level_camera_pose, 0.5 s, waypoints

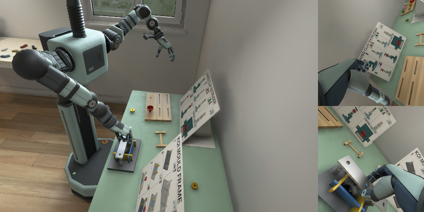R -126 682 630, 0 100 0, 99 0 -11, 29, tips 13 18 105, 18 59 106, 3 60 108, -9 34 56. L 60 462 1104, 0 100 0, -90 0 43, 81, tips 13 10 103, 18 -89 104, 3 -89 105, -11 -90 102. Base. Camera 792, 3 60 80, 100 -6 0
R469670408500600500599500489029t500500500i500500500m500500500r500500500 L515616526500600500410500543081t500500500i500500500m500500500r500500500 B500500500

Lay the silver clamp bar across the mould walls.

R469673409503600495599496488013t500504499i500497500m500498499
